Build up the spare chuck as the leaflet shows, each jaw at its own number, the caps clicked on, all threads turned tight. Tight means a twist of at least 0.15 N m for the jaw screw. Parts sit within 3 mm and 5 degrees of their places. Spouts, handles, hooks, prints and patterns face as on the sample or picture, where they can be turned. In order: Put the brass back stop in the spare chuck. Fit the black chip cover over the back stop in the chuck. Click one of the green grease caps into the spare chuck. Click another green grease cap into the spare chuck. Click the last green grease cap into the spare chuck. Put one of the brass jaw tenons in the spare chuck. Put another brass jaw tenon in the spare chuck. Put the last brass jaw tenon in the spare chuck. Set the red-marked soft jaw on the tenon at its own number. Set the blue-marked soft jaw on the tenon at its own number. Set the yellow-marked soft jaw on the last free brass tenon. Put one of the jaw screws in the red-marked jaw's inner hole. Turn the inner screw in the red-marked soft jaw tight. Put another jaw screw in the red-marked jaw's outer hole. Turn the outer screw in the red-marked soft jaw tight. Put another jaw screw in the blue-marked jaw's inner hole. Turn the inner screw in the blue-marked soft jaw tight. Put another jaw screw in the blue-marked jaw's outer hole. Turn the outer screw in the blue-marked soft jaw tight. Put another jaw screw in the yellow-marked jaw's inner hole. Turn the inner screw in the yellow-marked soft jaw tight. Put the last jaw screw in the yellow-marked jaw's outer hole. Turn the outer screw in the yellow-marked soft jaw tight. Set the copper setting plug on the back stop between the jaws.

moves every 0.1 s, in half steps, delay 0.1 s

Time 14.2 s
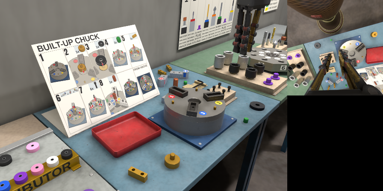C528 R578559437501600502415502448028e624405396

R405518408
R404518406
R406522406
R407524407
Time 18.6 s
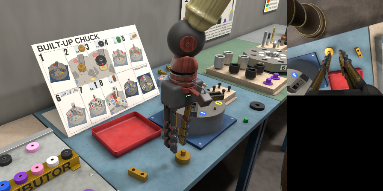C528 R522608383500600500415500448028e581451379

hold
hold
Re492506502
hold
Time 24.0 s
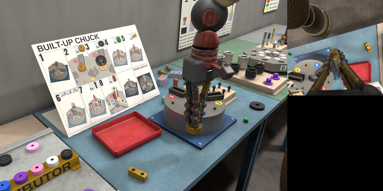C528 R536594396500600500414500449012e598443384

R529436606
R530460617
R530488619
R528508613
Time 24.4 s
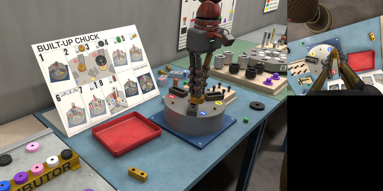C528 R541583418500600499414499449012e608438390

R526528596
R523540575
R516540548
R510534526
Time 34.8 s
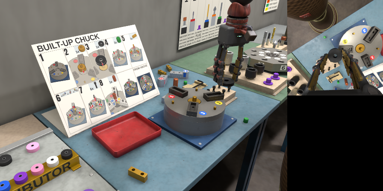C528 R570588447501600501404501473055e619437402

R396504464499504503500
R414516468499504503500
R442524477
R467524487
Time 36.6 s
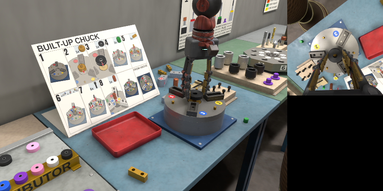C528 R544596437500600501403500477055e602445403

R504504498
R502504499
R502506499
R502506499
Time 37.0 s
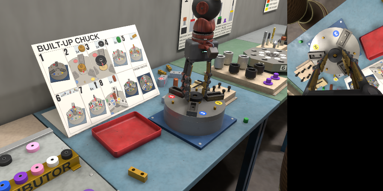C528 R544598437500600501403500477055e601446403

R502506499
R502502499
hold
hold
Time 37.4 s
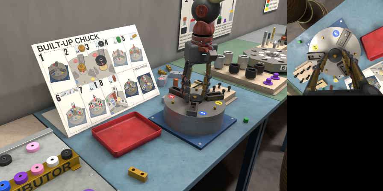C528 R544599437500600501403500477055e600447404

R502498499500500500510
R502498499500500500505
hold
hold
hold
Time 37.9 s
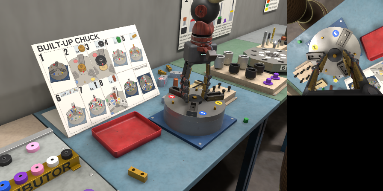C528 R544600437500600501403500477060e599447404

hold
R504496500
R504494500
R506484499
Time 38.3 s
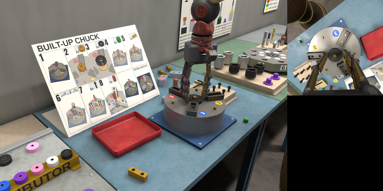C528 R544599437500600501403500477060e599447404

R508470498
R521460499500490500470
R546458498500476500500
R573466496500460500500
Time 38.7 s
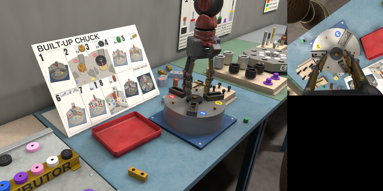C528 R547594437500600501404500473060e603444403

R591476496500446500500
R600488496499436498500
R601498498499430498500
R600510496499428498500
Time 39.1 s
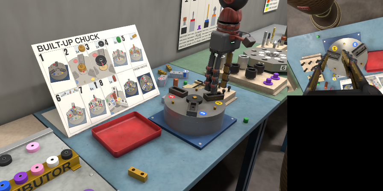C528 R565590437499600501421500438047e616438399

R600520496501426497500
R598532495501426497500
R591548496501430497500
R572564498502440499500
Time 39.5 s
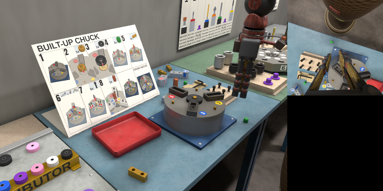C528 R584596436499600500462500408030e624437398

R548578499502456499500
R525576497501474497500
R510560497499488498500
R502538499500496500500
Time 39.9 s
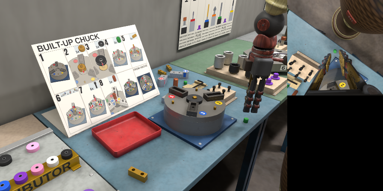C528 R593611436500600500488500401030e619443407

R503520501
hold
R504500498
hold
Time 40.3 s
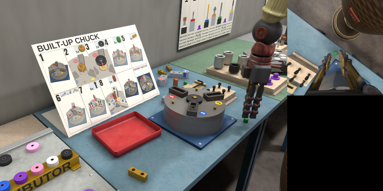C528 R593615436500600500489500401030e616447411

R502498499
hold
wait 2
R504502500
R504508500
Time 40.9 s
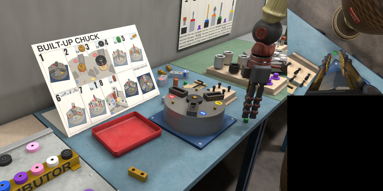C528 R593615436500600500489500401030e616447411

R504520500
R503530501
R502526499
R504516498
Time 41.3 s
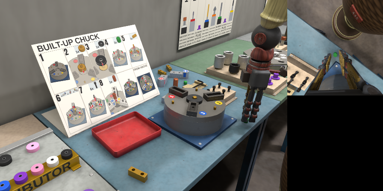C528 R593620436500600500489500401030e613450414

R502504499
hold
hold
R502496499500500500477
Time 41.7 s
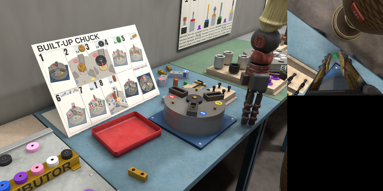C528 R593622436500600500489500401030e612452416

hold
hold
hold
hold
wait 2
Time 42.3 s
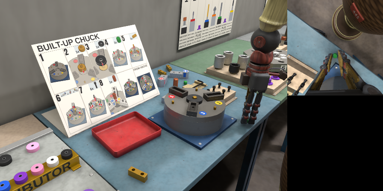C528 R593622436500600500489500401019e612452416

hold
hold
hold
hold
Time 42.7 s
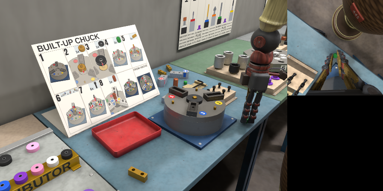C528 R593622436500600500489500401014e612452416

hold
R502496499
R502492499
R502480499
R503468501
R502452499
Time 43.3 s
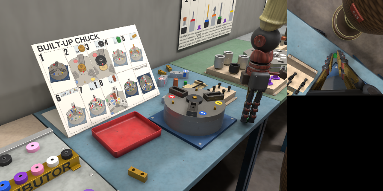C528 R593620436500600500489500401014e613451415

R498438496
R480424492
R461420483500502500500
R433426477
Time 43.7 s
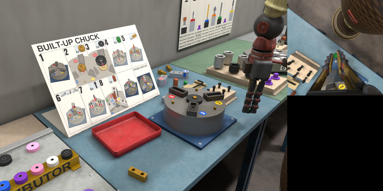C528 R592609435500600500489500401014e619443406

R414434468498504501500
R403448465498504501500
R400462464498504501500
R412480465
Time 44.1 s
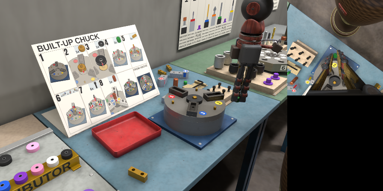C528 R576596429500600501486501401014e620437396

R424492470498502501500
R448506479
R470514488499502503500
R488514494
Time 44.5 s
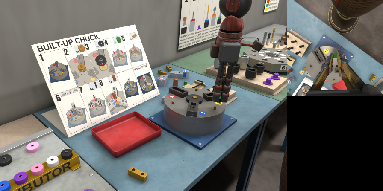C528 R560594424501600501485501401014e613439395

R499506498
R502500499
hold
R502498499
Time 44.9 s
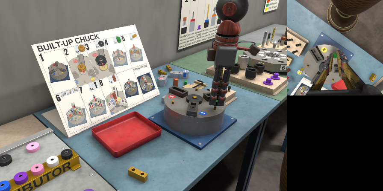C528 R558596423500600500484500401014e611440395

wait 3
R502500499
R502502499
R502506499499500498500
R502506499
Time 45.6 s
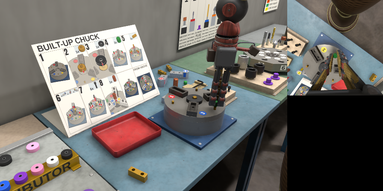C528 R558597423500600500484500401014e610440396

R504508498
R504508500
R504510500
R502512499
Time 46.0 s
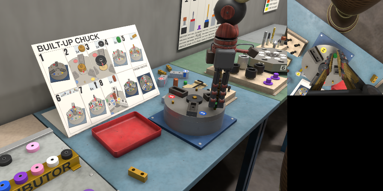C528 R558598423501600500484500401014e609441396

R502508499
R502506499
R502510499
R502514499
